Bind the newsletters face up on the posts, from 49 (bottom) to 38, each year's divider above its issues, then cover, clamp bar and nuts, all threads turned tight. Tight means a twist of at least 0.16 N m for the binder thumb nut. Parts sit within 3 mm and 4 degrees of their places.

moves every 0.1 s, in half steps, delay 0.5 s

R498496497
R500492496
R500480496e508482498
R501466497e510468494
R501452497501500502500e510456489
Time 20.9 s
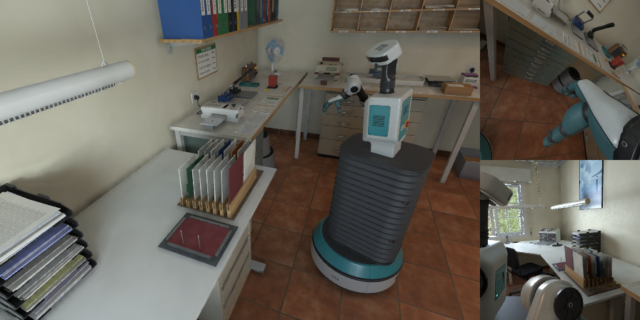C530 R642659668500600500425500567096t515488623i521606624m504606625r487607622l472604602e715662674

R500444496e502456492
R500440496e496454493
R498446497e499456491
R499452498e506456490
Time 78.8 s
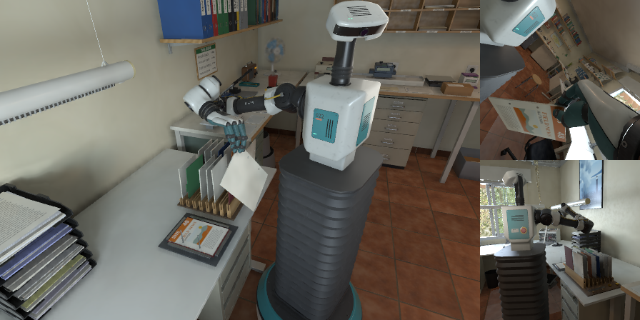C530 R493596435525586456581457461000t517541623i522554626m507553626r488548621l474553607e470598533

B552497529
B553497530
B553498530
B552498529
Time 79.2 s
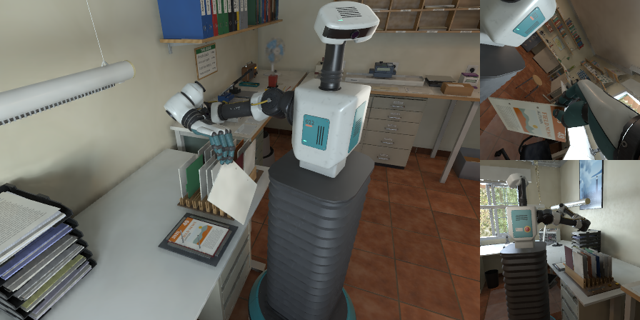C530 R484596417527586458584457466000t517541623i522554626m507553626r488548621l474553607e454597513

B551497528
B549497527
B547498526
B545498525
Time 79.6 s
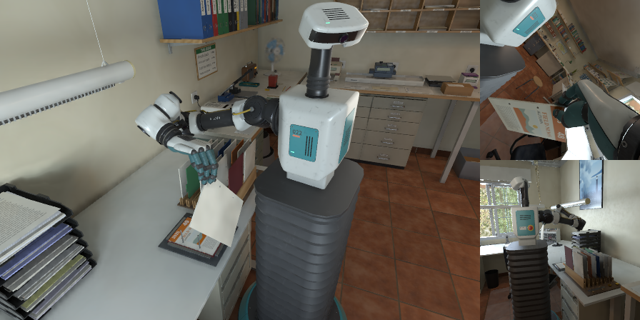C530 R473596393531586460586457474000t517541623i522554626m507553626r488548621l474553607e435597487

B541498523
B536498520
B531498517
B526499514
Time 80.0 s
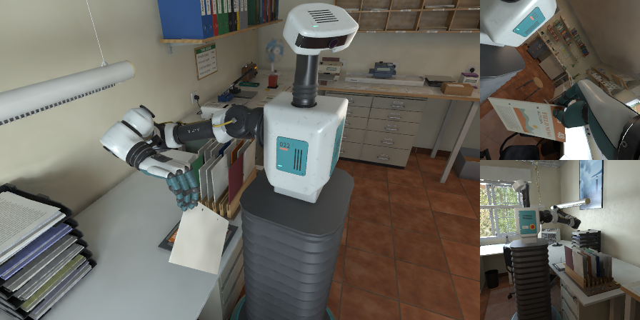C530 R465597369534586463588457481000t517541623i522554626m507553626r488548621l474553607e420597459

B520499511
B515499509
B509499506
hold
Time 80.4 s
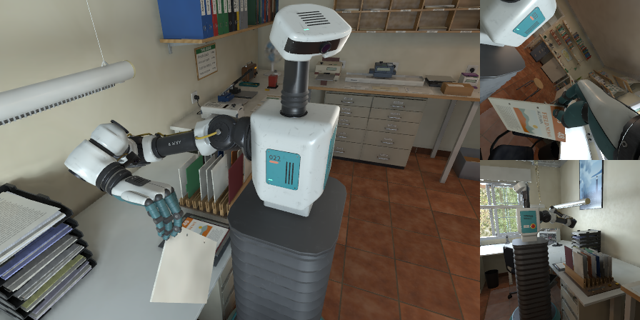C530 R460597348537586466589457487000t517541623i522554626m507553626r488548621l474553607e409597436

hold
hold
R504490500
R502478496e501482502
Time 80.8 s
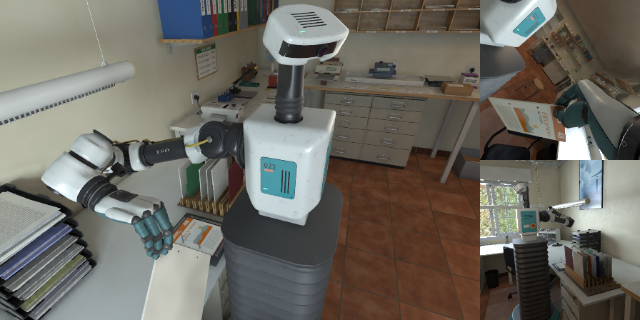C530 R458597338538586467590457490000t517541623i522554626m507553626r488548621l474553607e403597424

R502464496e502464503
R501458497e503456505
R503470498e503468505
hold
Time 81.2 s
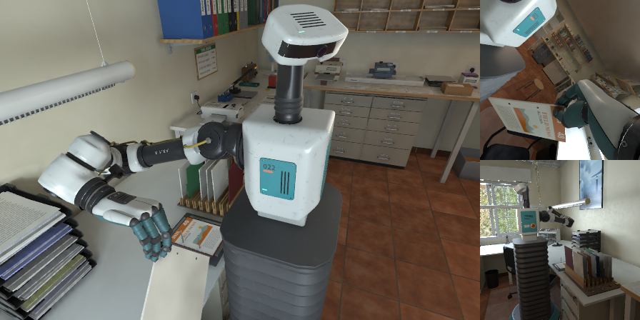C530 R458596338538586467590457490000t517541623i522554626m507553626r488548621l474553607e403597423

hold
hold
hold
hold
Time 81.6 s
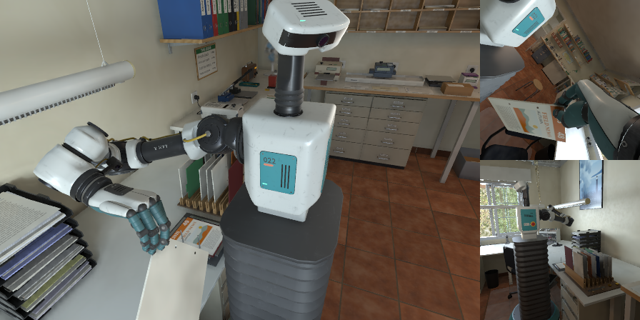C530 R458591337538586467590457490000t517541623i522554626m507553626r488548621l474553607e403593422

R496502500505502501500
R485512502512506505500
R469526507522512510500
R455536510531516517500
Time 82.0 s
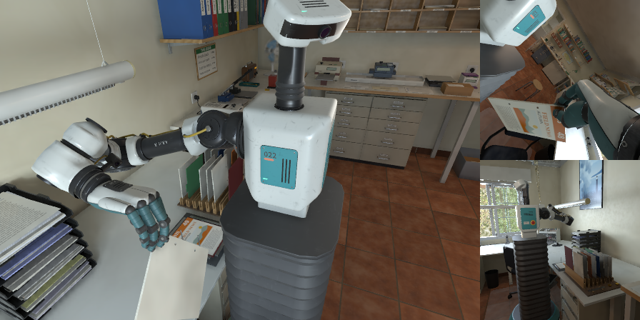C530 R458590338538586467590457490000t517541623i522554626m507553626r488548621l474553607e404591422

R440544517540522521500
R432548522545526522500
R427548529548530523500
R429544533548530523500
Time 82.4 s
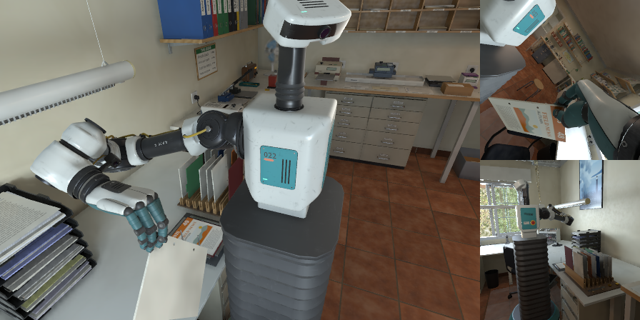C530 R457591338537588469590458488000t517541623i522554626m507553626r488548621l474553607e404591422

R430538534546532524500
R431536536546532524500
R431530541545534525500
R432526542545534525500
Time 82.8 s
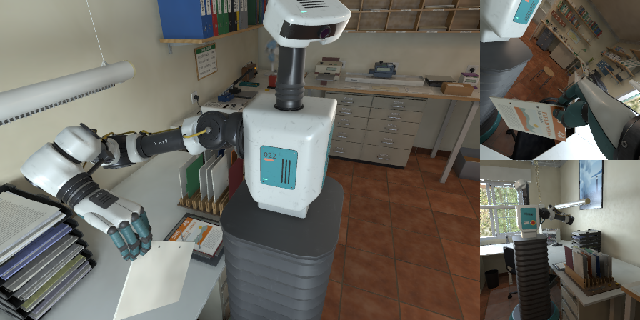C530 R445600342523597489591475466000t517541623i522554626m507553626r488548621l474553607e403589425

R434520546542536524500
R437518547542536524500
R444522547542536520500
R453530546542536512500
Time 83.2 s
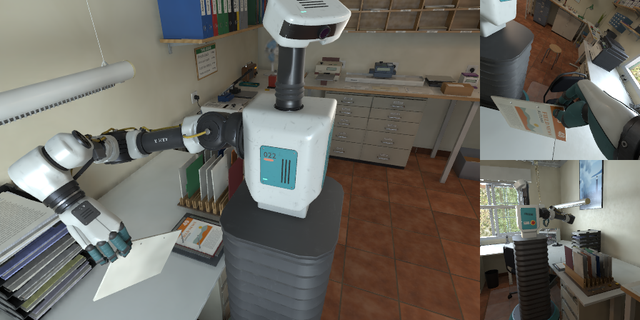C530 R430609350509598517583502444000t517541623i522554626m507553626r488547621l474553607e403587427

R467548547541536503500
R481566546539536495500
R493584548539538487500
R503594552537540480500
